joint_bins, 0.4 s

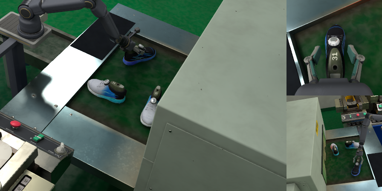R joints -13 61 18 98 127 24 10, 574 350 86, 34 69 -64, 90 -45 -1, 74. Camera 1127 -1209 1474, -19 66 -73, 89 43 15

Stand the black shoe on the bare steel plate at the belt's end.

126 134 127 122 128 128 128 69
